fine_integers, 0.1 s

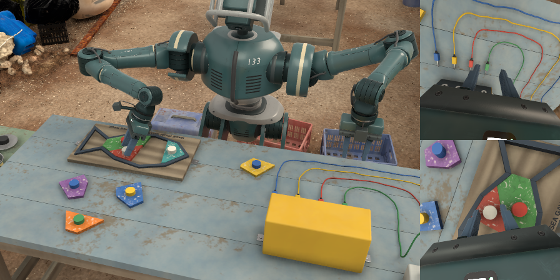R 376 -314 44, 26 -39 -88, -84 -55 -1, 44. L 379 410 166, 0 0 -100, 0 100 0, 44. Base. Camera 1480 287 980, -77 -22 -59, -27 96 -1
37629,-31379,4425,25022,-13592,6277,4422,37864,41016,16566,-30,-31404,50,4365,0,0,0

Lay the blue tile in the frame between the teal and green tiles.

37628,-31380,4925,25032,-13599,6292,4422,37853,41006,16554,-29,-31408,48,4365,-1,5,1
